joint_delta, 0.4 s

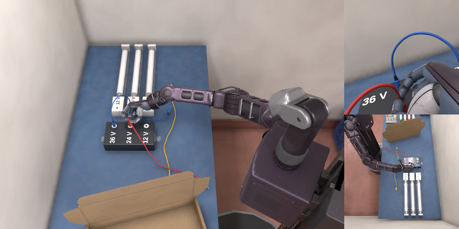R joints 45 29 -45 61 100 -34 8, 633 -82 79, 2 84 -55, 100 0 4, 0, tips 17 31 90, 17 45 91, 5 37 54, -8 34 48, -18 34 44. Torso joints 655. Base. Camera 74 487 1211, 31 -50 -81, -86 -51 -1

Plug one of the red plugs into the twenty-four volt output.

R493494503488504499483500t499510495i500490494m500501499r500500500l500501499 B500500500
